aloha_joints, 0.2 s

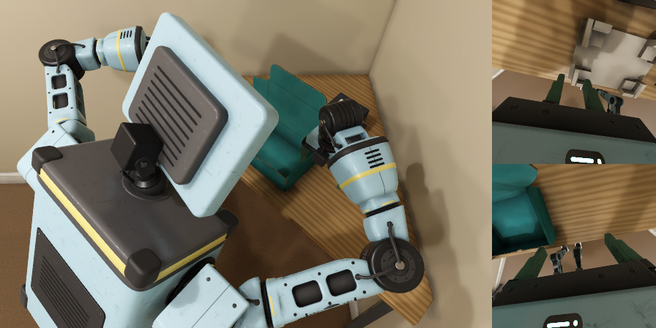R joints 132 38 -77 99 -80 106 -116, 513 -184 176, -1 1 -100, -1 -100 -1, 110. L joints 142 66 -106 109 -82 89 -140, 484 365 80, 0 0 -100, -1 -100 0, 36. Torso joints 312. Base. Camera 26 -382 945, 40 39 -83, 69 -73 -1
[2.481, 1.160, -1.847, 1.898, -1.438, 1.556, -2.435, 0.32, 2.297, 0.665, -1.351, 1.727, -1.389, 1.850, -2.027, 1.00, 0.312, 0.000, 0.000, 0.000]

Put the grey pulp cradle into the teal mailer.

[2.422, 1.152, -1.859, 1.909, -1.480, 1.497, -2.423, 0.32, 2.297, 0.665, -1.350, 1.728, -1.389, 1.850, -2.026, 1.00, 0.312, 0.000, 0.000, 0.000]
